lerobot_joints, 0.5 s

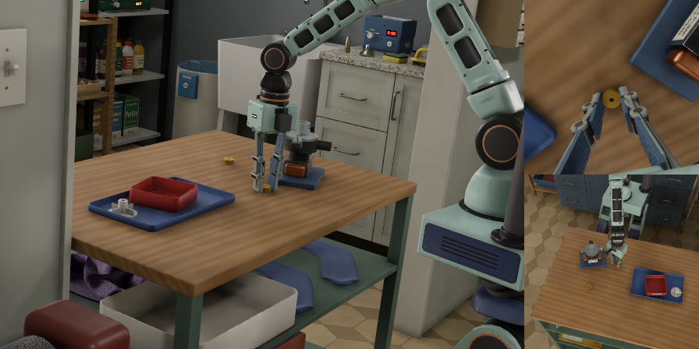R joints -9 32 12 100 -8 49 -142, 506 155 903, 0 0 -100, -23 -97 0, 26. Torso joints 324. Base. Camera -704 1561 1469, 63 -72 -28, -73 -67 10
{"j1.pos": -9.1, "j2.pos": 31.7, "j3.pos": 11.9, "j4.pos": 100.2, "j5.pos": -8.4, "j6.pos": 49.0, "j7.pos": -141.8, "grip.pos": 19, "t1.pos": 323.9, "forward.pos": 0.0, "left.pos": 0.0, "turn_left.pos": 0.0}

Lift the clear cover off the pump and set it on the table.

{"j1.pos": -9.0, "j2.pos": 31.5, "j3.pos": 11.9, "j4.pos": 100.2, "j5.pos": -8.3, "j6.pos": 49.0, "j7.pos": -141.8, "grip.pos": 26, "t1.pos": 323.8, "forward.pos": 0.0, "left.pos": -0.2, "turn_left.pos": 0.0}
